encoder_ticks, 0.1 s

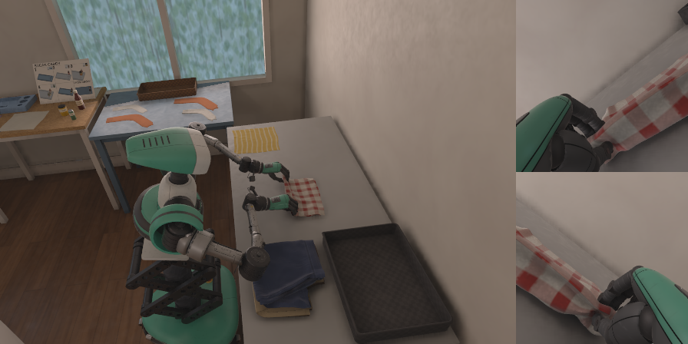R joints 82 24 -90 116 -2 -88 89, 547 44 32, 53 5 -85, 84 6 53, 0, tips 16 45 122, 20 60 125, 4 60 125, -13 56 122, -27 57 109. L joints 61 83 -67 131 1 -44 85, 554 256 31, 52 -4 -85, -85 7 -52, 0, tips 18 -45 121, 21 -60 125, 4 -59 125, -13 -56 122, -28 -57 109. Torso joints 150. Base. Camera 318 -1082 1173, 6 78 -62, 99 -13 -6
2979,2324,1023,3368,2025,1050,3060,0,16,45,122,20,60,125,4,60,125,-13,56,122,-27,57,109,2740,2992,1282,3541,2056,1552,3016,0,18,-45,121,21,-60,125,4,-59,125,-13,-56,122,-28,-57,109,150,0,0,2048

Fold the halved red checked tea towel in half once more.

2979,2324,1023,3368,2025,1050,3060,0,16,46,120,20,56,123,4,62,124,-13,63,122,-28,64,109,2741,2992,1282,3541,2057,1552,3016,0,17,-46,119,20,-57,123,4,-61,124,-13,-63,122,-29,-65,109,150,0,0,2048
